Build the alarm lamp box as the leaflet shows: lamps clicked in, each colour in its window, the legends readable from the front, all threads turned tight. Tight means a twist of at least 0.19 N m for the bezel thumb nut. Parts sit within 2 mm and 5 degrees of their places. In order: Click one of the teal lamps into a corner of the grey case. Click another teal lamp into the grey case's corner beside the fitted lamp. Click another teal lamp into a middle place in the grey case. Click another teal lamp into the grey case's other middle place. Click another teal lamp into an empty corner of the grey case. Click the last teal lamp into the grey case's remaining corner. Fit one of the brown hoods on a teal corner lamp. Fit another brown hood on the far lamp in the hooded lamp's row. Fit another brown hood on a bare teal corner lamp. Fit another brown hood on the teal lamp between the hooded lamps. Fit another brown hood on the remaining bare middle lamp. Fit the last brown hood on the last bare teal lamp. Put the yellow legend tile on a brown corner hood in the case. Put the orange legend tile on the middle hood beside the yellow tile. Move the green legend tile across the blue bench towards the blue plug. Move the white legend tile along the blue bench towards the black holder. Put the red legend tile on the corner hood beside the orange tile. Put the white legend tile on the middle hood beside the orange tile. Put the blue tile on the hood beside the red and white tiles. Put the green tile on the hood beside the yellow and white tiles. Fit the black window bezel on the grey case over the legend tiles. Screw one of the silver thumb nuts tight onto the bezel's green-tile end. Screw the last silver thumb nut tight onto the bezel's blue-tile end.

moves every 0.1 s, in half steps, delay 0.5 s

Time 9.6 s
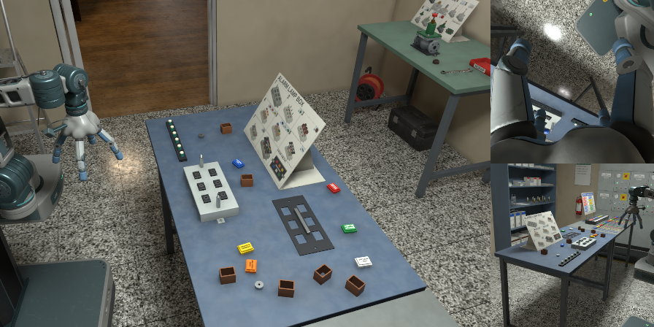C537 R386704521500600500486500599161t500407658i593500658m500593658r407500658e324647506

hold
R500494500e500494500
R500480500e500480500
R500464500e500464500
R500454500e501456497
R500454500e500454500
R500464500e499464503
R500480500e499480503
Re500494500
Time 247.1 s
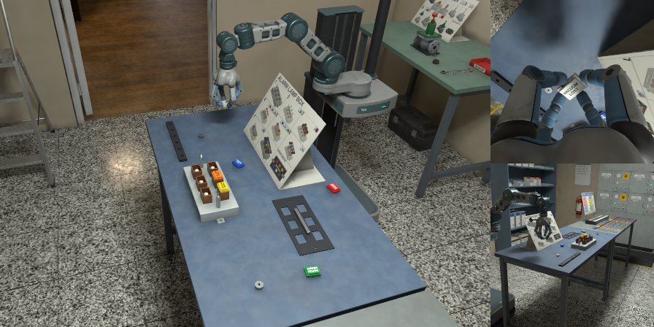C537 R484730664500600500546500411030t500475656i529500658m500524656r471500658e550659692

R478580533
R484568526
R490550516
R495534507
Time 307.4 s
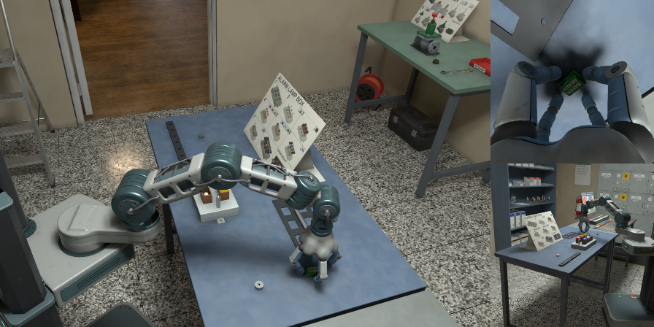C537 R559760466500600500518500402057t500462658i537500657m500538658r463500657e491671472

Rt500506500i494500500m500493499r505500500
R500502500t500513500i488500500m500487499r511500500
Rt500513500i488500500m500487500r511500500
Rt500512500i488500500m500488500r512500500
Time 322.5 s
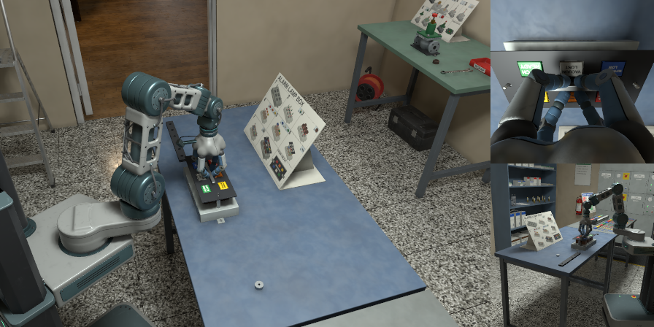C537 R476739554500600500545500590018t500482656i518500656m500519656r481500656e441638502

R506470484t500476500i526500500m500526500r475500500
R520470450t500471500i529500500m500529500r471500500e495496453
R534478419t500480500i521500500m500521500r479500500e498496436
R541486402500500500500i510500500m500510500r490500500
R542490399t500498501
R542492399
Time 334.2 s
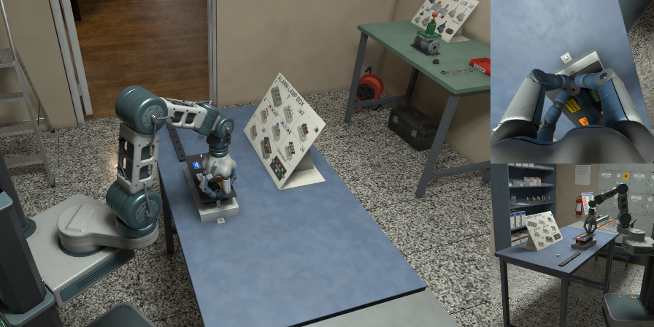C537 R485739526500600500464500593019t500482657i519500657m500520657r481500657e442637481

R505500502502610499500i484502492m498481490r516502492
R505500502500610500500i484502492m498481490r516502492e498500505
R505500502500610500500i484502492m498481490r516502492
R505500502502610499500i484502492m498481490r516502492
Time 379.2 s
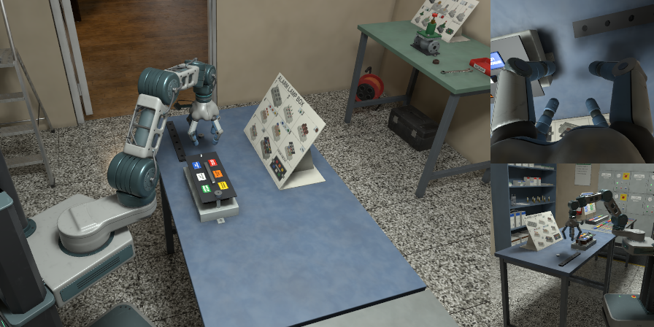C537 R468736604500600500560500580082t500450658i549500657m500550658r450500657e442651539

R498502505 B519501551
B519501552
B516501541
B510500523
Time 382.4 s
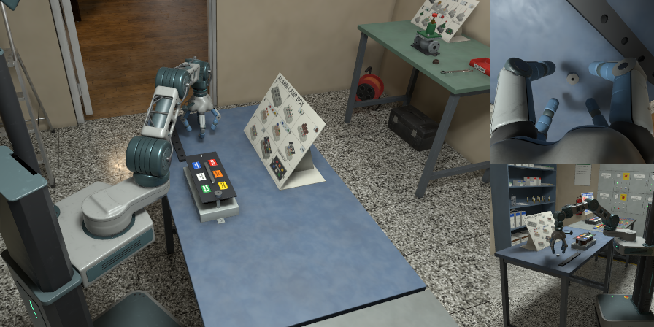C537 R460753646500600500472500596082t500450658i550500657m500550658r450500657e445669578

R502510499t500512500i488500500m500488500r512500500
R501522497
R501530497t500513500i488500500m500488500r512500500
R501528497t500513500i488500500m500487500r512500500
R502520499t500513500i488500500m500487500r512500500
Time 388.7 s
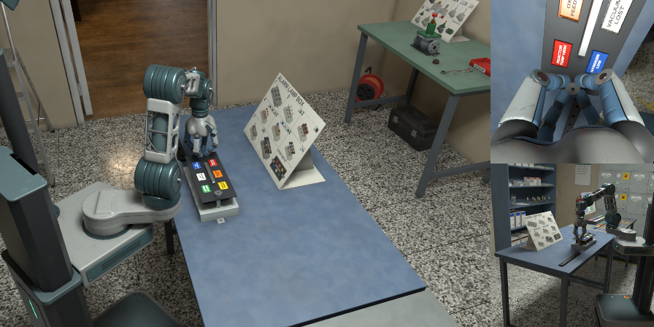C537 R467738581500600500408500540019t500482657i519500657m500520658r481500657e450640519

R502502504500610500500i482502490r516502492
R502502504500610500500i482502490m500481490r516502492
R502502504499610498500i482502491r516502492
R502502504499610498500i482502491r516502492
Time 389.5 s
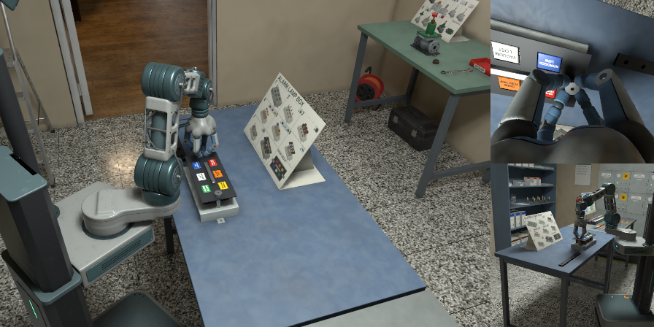C537 R466738581500600499540501591019t500482657i518500657m500519657r481500657e449638521

R504502503500610500500i483502491r516502492
R503500501499610498500i483502491r516502492
R503502501499610498500i483502491r516502492
R503502501500610500500i483502491r516502492
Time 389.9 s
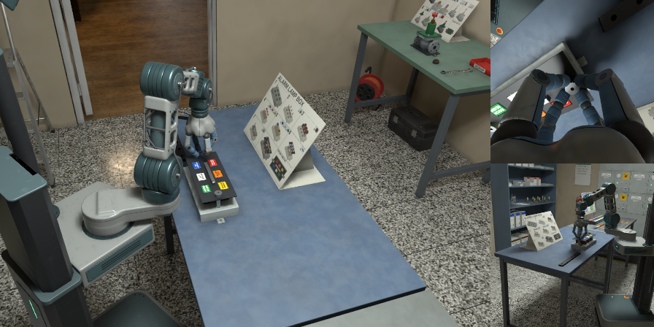C537 R466738581500600500593501536019t500482657i518500657m500519657r481500657e449638521

R503500501502610499500i483502491r517502491
R503502501499610498500i483502491r516502492
R503502501499610498500i483502491r517502491e495498504
R503500501500610500500i483502491r517502491
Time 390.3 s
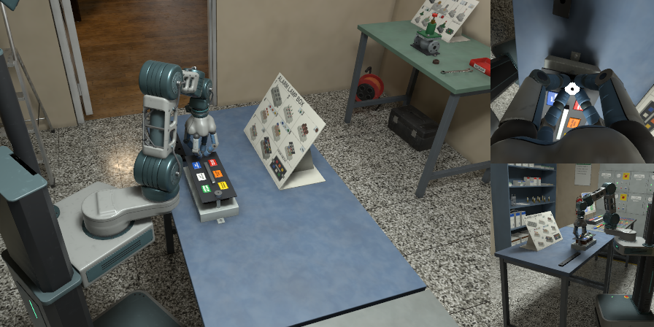C537 R466738581500600499591500459019t500482657i518500657m500519657r481500657e447638522

R502500499500586500500i483502491r517502492
R501502502499544498500i483502491r517502491
R501502502499514498500i483502491r517502491
Ri483502491r517502492
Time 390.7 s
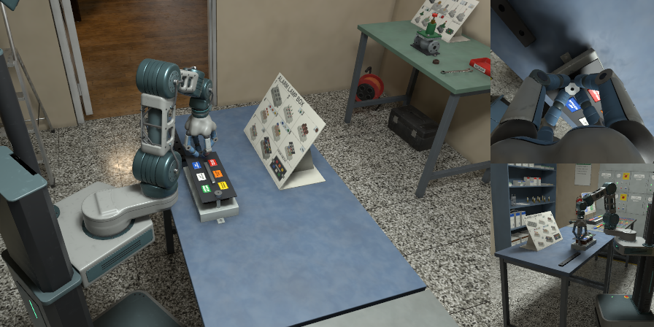C537 R467738581500600499534500406019t500482657i518500657m500520657r481500657e446637523

Ri483502491r517502492
Rt500508496i487501494m500485493r513501494
R500500500500496500500t500503499i496501498m500495498r504501498
R500500500500494500500t500499500i501500500m500501500r499500500
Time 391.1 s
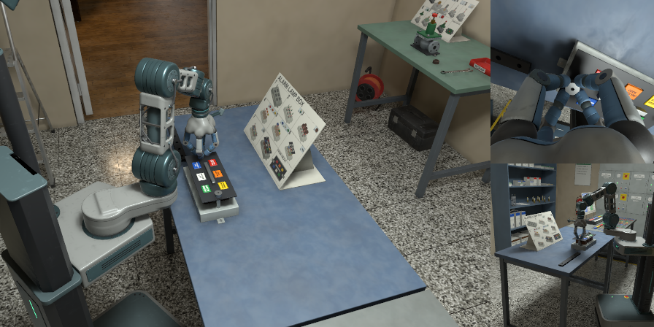C537 R467738581500600499496500400019t500482657i518500657m500520657r481500657e445637523

R502500499500494500500t500497500i503500500m500503500r497500500
R501500497500486500500t500495500i505500500m500505500r495500500
R499500498500450500500
R500500500500410500500t500496500i502500500m500502500
R500500500501390502500i501500500r499500500
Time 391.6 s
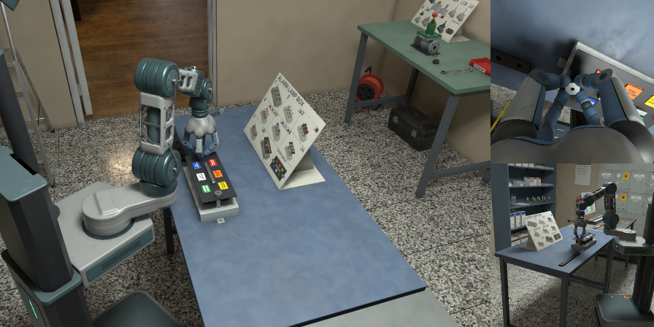C537 R467738581500600499498500400021t500481658i519500657m500521658r480500657e445637523

R500500500501386502500i501500500
R500500500500386500500
R500500500500386500500
R500500500500386500500
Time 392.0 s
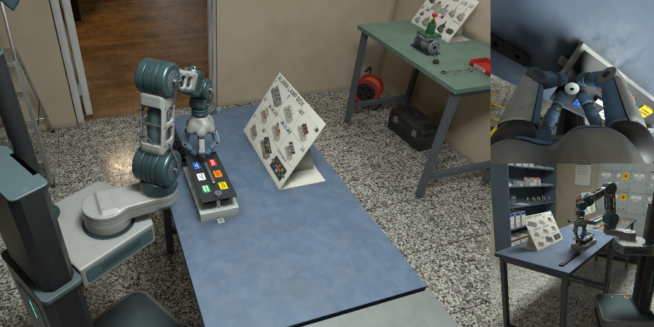C537 R467738581500600499532499405030t500477658i524500657m500525658r475500657e445637522

R500500500501386502500
R500500500501388502500
R500500500500388500500e510506493
R500500500500386500500
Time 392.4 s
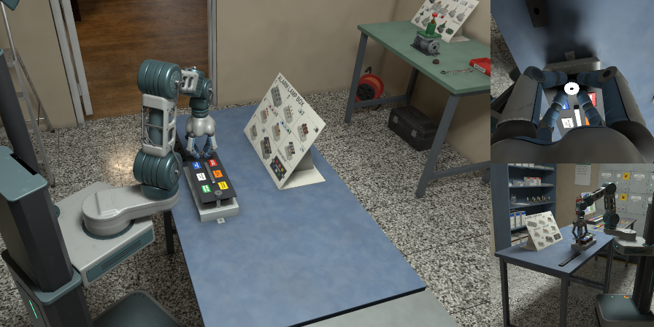C537 R467738581500600499592500460031t500475657i524500657m500525658r475500657e447637522

R502500499500386500500
R500500500500386500500
R500500500500388500500
R500498500500386500500
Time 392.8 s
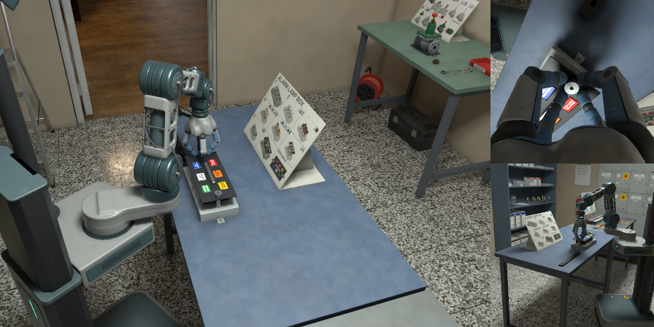C537 R467738581500600500591500541031t500475657i525500657m500525658r475500657e448638521

R500500500500386500500
R500500500500386500500
R500500500500388500500
R500500500500388500500
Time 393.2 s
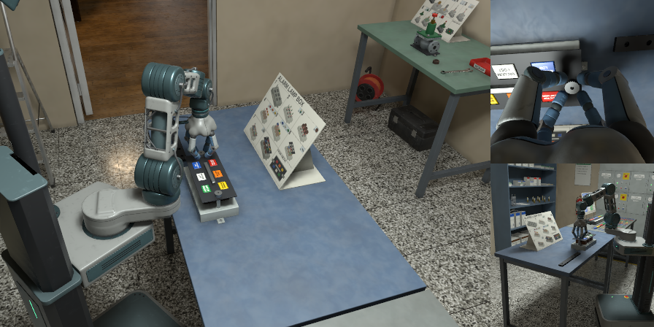C537 R467738581500600500531500595031t500475657i525500657m500525658r475500657e449639520

R500500500500386500500
R500500500500386500500
R500500500500386500500
R500500500500386500500
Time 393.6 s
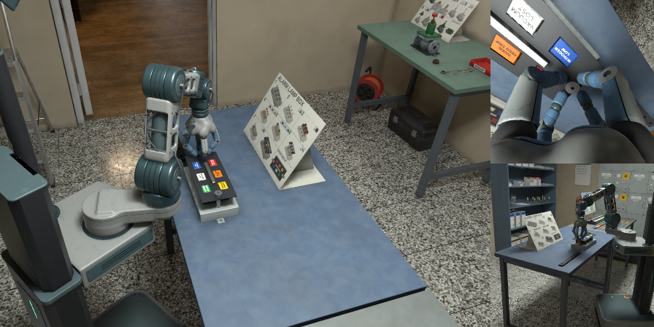C537 R467738581500600500451500587031t500475657i525500657m500525658r475500657e450639520

R500500500500388500500
R500500500500388500500
R500500500500386500500
R500500500500386500500
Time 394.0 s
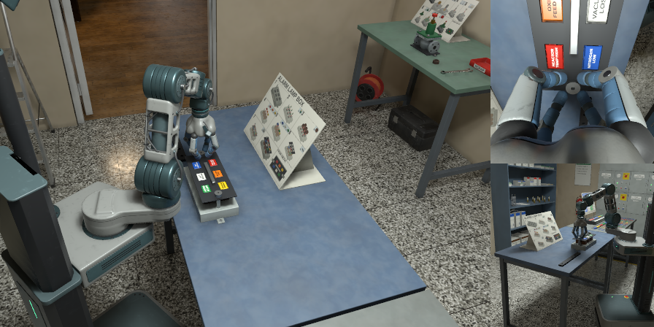C537 R467738581500600500402500522031t500475657i525500657m500525658r475500657e450639519

R500500500500394500500
R500500500500432500500
hold
hold
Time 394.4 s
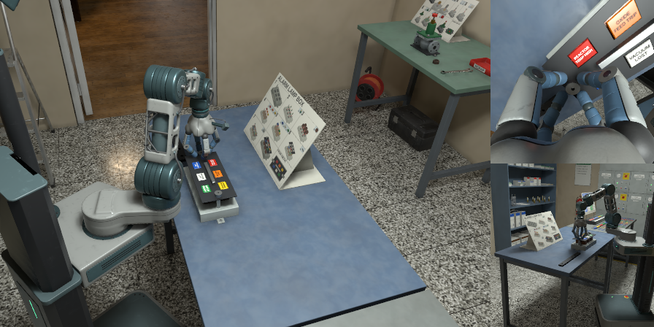C537 R467738581500600499418500443031t500475657i525500657m500525658r475500657e450640519

hold
R500500500500502500500t500505500i496500500m500494499r504500500
R500498500500504500500
R500498500500506500500t500505500i496500500m500494500r504500500
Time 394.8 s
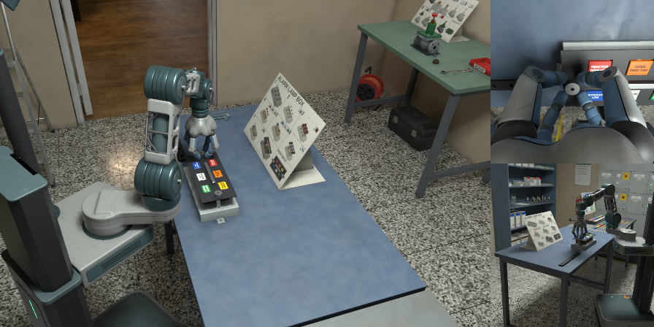C537 R467738581500600499456499410031t500475657i525500657m500525658r475500657e451640519

R500500500500516500500t500505500i495500500m500501500r504500500
R500500500500552500500m500501500r505500500e503504496
R500500500500590500500t500501500i499500500m500497499r501500500
R499500498500610500500t500504497i493500496m500488495r507500496
R499502498500614500500t500509494i486500492m500483492r514500492
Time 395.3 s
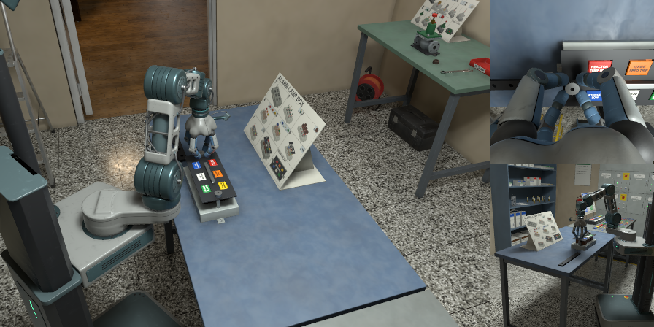C537 R467738581500600499454499411023t500480658i521500657m500522658r478500657e450640519

R500500500500614500500t500512493i482500490m500481491r518500490
R500500500500614500500
R498500501500614500500t500511495r516500492
R498498501500612500500
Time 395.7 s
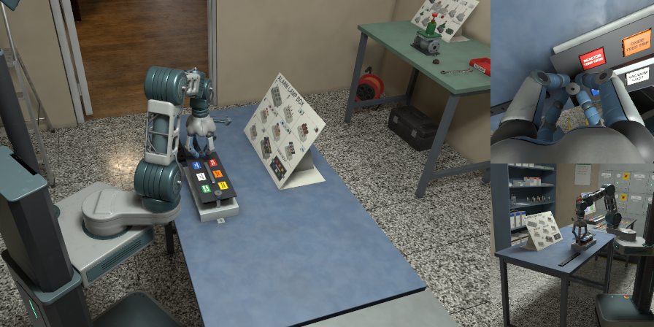C537 R467738581500600499414500449021t500481658i520500658m500521658r479500658e451640519

R501498502500612500500
R501498502499614498500
R501498502499614498500
R501500502500614500500e503502501
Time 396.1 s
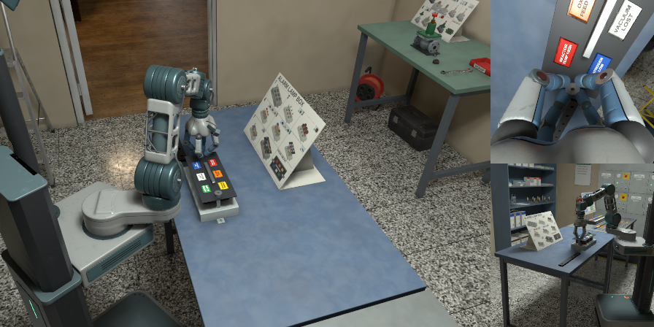C537 R467738581500600500404500529019t500482657i519500657m500520657r481500656e450640519

R501500502500614500500
R501498502500614500500
R502500504500614500500
R501500502500614500500
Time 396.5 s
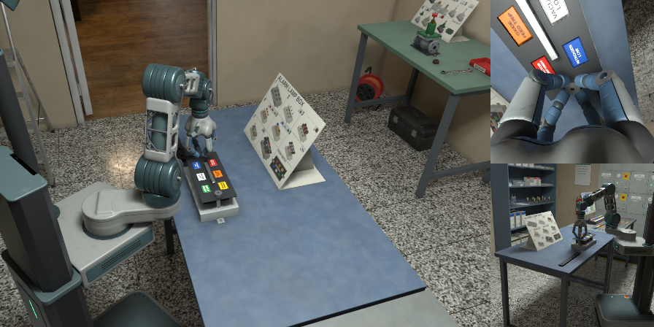C537 R467738581500600500457501590019t500482657i519500657m500520657r481500657e449639520

R501498502500614500500
R503498501500614500500i483499491r516499492
R503500501500614500500i483499491r516499492
R503500501499614498500i483498491r516498492
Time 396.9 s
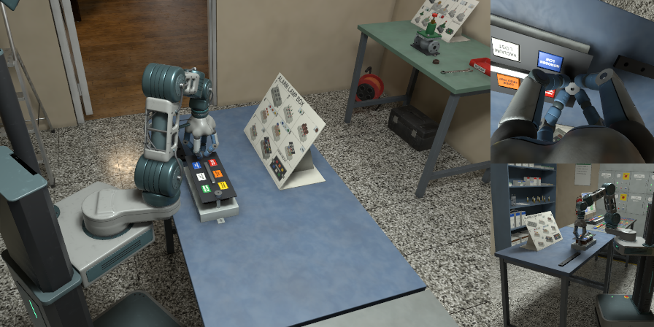C537 R466738581500600499538501593019t500482657i519500657m500519657r481500657e449639520

R503498501499614498500i483498491r516498492
R503498501500614500500i483498491r516498492e500500500
R503500501500614500500i483498491m501483491r516498491
R503500501500614500500i483498491m501483491r516498491
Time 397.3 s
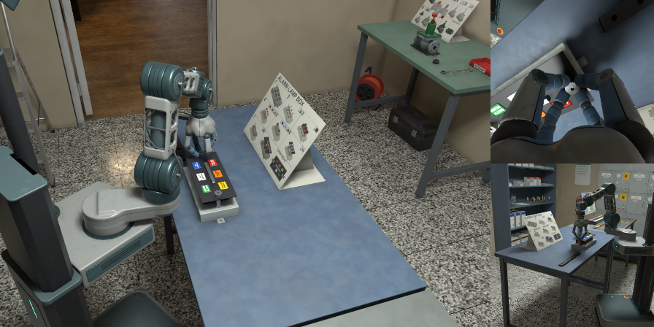C537 R466738581499600500594501535019t500482657i519500657m500519657r481500657e448638521

R502500499499614498500i483498491m501483491r516498491
R502498499499614498500i483498491m501483491r516498491
R502498499500614500500i483498491m501483491r516498492
R502500499500606500500i483497491m501483491r516497492
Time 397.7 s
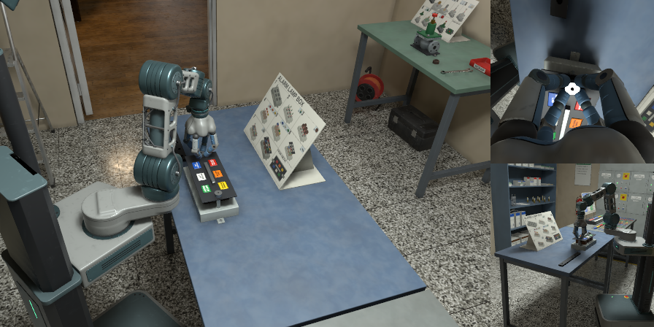C537 R466738581499600500589500454019t500482657i519500657m500519657r481500657e447638522

R502498499499568498500i483497491m501483491r516497492
R500498500499526498500i483497491m501483491r516497492
Ri483497491m501483491r516497492
Ri483497491m501483491r516497492
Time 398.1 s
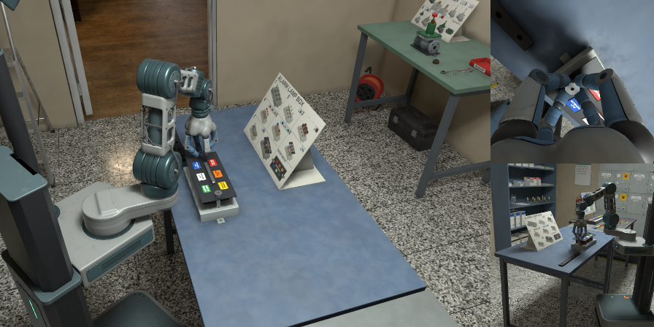C537 R466739581499600500526500403019t500482657i519500657m500520657r481500656e445637523

Ri483497491m501483492r516497492
Ri483497491m501483492r516497492
Ri483497491m501483492r516497492
Ri483497491m501483491r516497492
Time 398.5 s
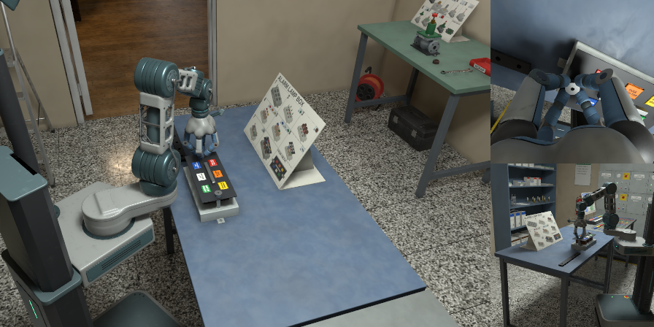C537 R467739581500600499496499400019t500482657i519500657m500520657r481500657e444637523

R502498499i483497491m501483491r516497492
Ri483497491m501483491r516497492
Ri483497491m501483492r516497492
Ri483497491m501483492r516497492
Ri483497491m501483492r516497492
Rt500506497i491498496m501491496r508498496
R500498500500498500500t500499500i501500500m500500499r501500500
R500498500500494500500t500498500i502500500m500502500r498500500
R500498500500492500500t500496500i504500500m500504500r496500500
R500498500500468500500
R500500500501428502500e512502492
R499500498501398502500t500498500i502500500
R499500498500388500500t500498500m500501500
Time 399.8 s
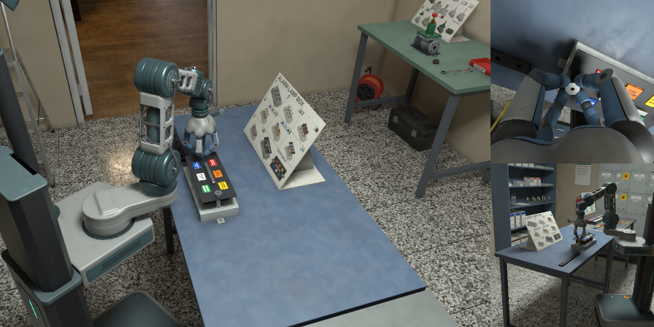C537 R467738581500600499497499400021t500481657i520500657m500521658r480500657e444637523

R498500501500386500500
R500500500500386500500i501500501r499500501
R502500499501386502500
R500500500501388502500t500499501
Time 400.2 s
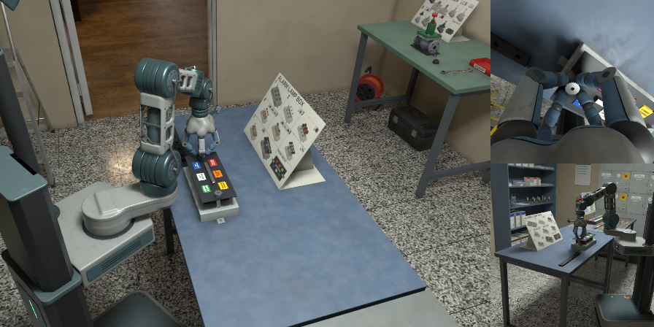C537 R467738581500600499533500405028t500478657i523500657m500524658r476500657e446637522

R498500501500388500500
R500500500500386500500
R500500500500386500500
R500500500500386500500
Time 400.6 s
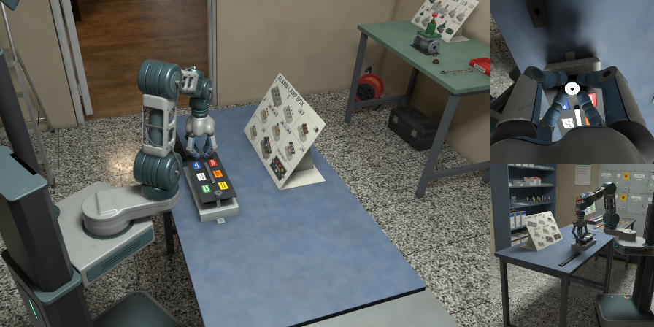C537 R467738581500600500592500460030t500476657i524500657m500525658r476500657e447638521

R500500500500386500500
R500500500500386500500
R502500499500388500500
R500500500500388500500
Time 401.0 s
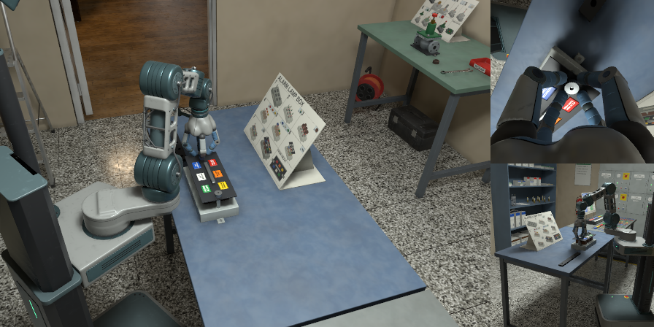C537 R466738581500600500591500541031t500475658i525500658m500525658r475500658e448638521

R500500500500386500500
R500498500500386500500e507506497
R500498500500386500500
R499500498500386500500
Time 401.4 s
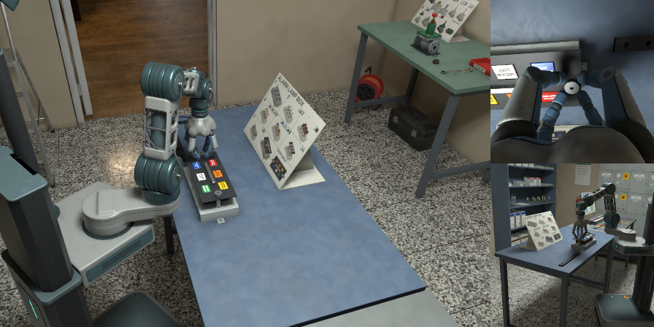C537 R466738581500600500531500595031t500475658i525500658m500525658r475500658e449638520

R498500501500386500500
R500500500500388500500
R502500499500388500500
R500500500500386500500
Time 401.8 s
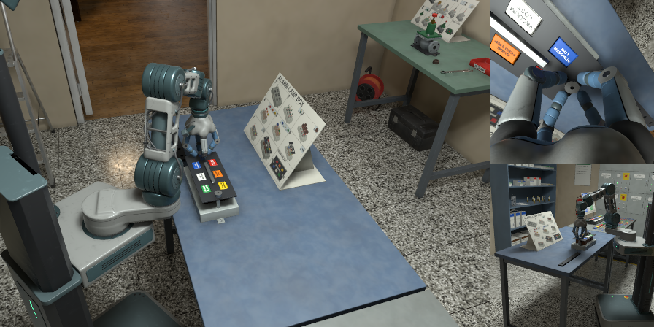C537 R467738581500600500451500587031t500475658i525500658m500525658r475500658e450639519

R498500501500386500500
R500500500500386500500
R502500499500386500500
R500500500500388500500
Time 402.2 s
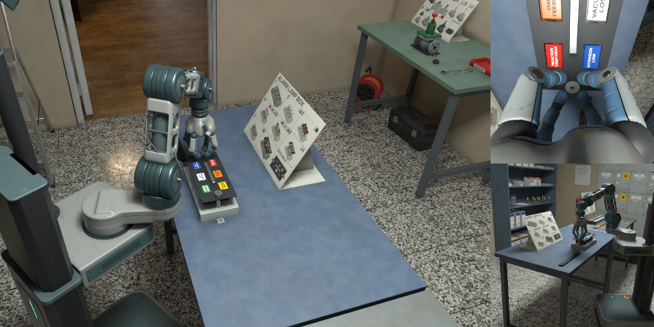C537 R467738581500600500403500522031t500475658i525500658m500525658r475500658e450640519

R500500500500412500500
R500500500500456500500
hold
hold
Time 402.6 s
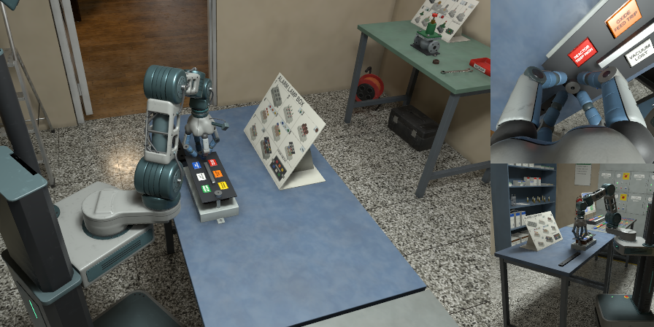C537 R467738581500600499418500443031t500475658i525500658m500525658r475500658e451640519

hold
hold
hold
hold
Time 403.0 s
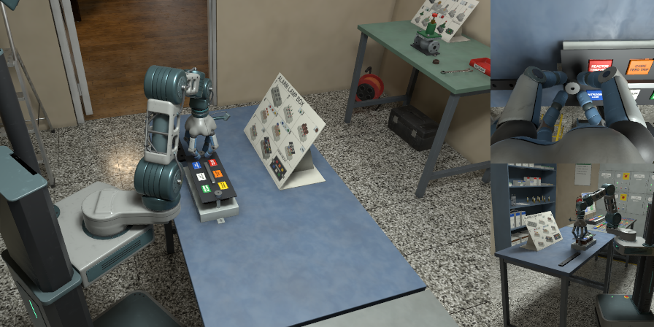C537 R467738581500600499456499410031t500475658i525500658m500525658r475500658e451640519

hold
Rt500506500i494500500m500495500r506500500
R500500500500504500500
R500500500500506500500t500506500i494500500m500495500r506500500
R500500500500514500500t500505500i498500500m500494500r505500500
R500502500500550500500t500504498i494500497m500495497r506500497
R500502500500590500500t500508495i487500493m500488493r512500493e503504496
R500502500500610500500t500512493i481500490m500482490r518500490
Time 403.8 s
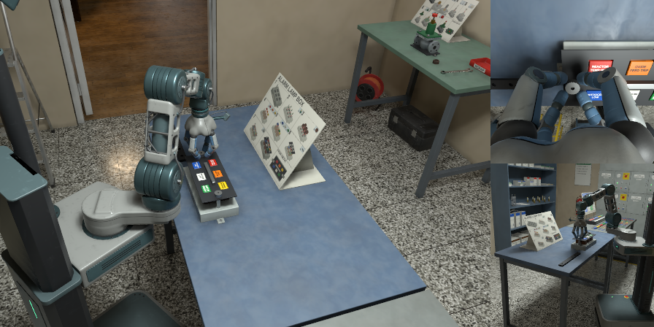C537 R467738581500600499455499411024t500479658i521500658m500522658r479500658e451640519

R500500500500614500500i481500490r518500490
R498498501500614500500
R498498501500614500500
R498498501500614500500
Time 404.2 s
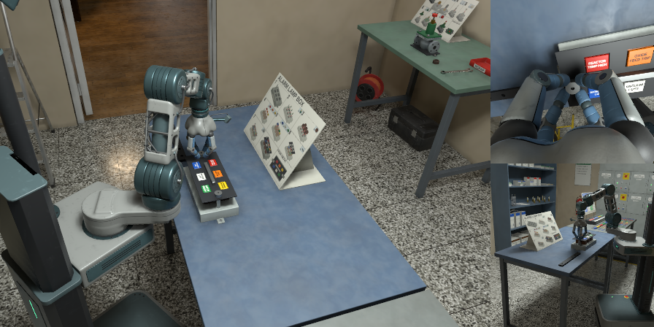C537 R467738581500600499427499432020t500482658i520500658m500520657r481500658e451640519

R498498501499614498500
R499498503499614498500
R499498503500614500500
R499498503500612500500
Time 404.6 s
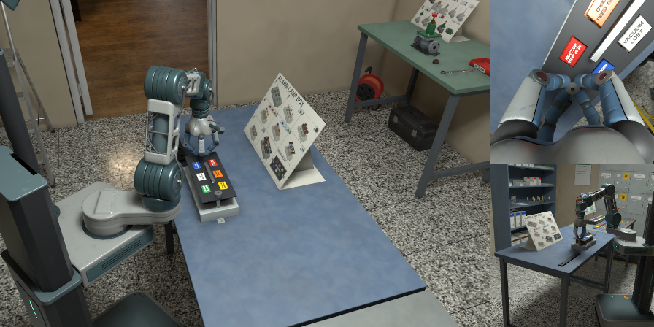C537 R467739581500600500400500509019t500482657i519500657m500520657r481500657e451640519

R499498503500612500500
R499498503500614500500
R501498502500614500500
R501498502500614500500e502502499
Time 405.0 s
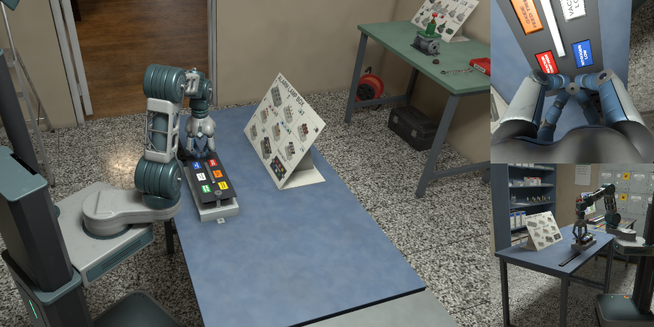C537 R467739581500600499440500580019t500482657i519500657m500520657r481500657e450639520

R501498502502614499500
R501498502502614499500
R502500504500614500500
R502498504500614500500
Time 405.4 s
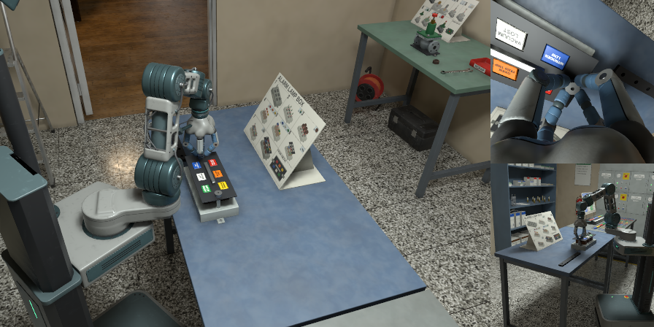C537 R466739581500600499518501598019t500482657i519500657m500520657r481500657e449639521

R501498502500614500500
R501500502500614500500
R501498502499614498500
R501498502499614498500
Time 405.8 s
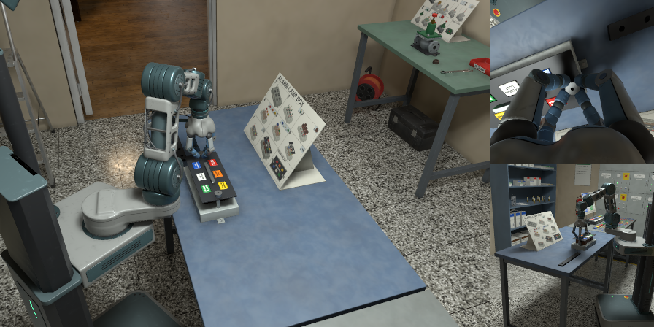C537 R466739581500600500585500553019t500482657i519500657m500520657r481500657e449638521

R503500501500614500500e498498501
R503498501500614500500
R503498501500614500500
R501500502499614498500
